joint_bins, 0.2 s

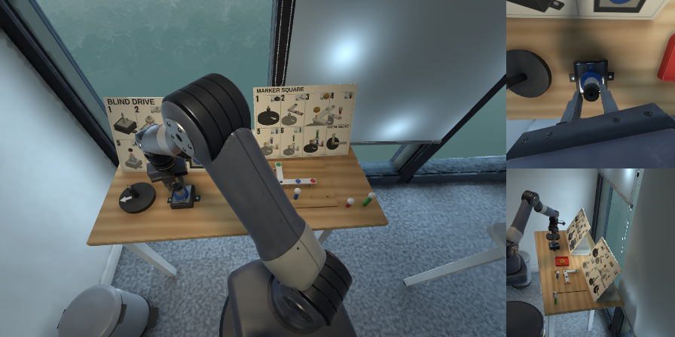R joints -36 45 77 0 56 -148, 473 298 101, 1 1 -100, 7 -100 -1, 34. Torso joints 461. Head -14 52. Camera 14 136 719, 60 -15 -79, -24 -97 0

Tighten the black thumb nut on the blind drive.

128 128 128 127 127 128 79 128 128 128
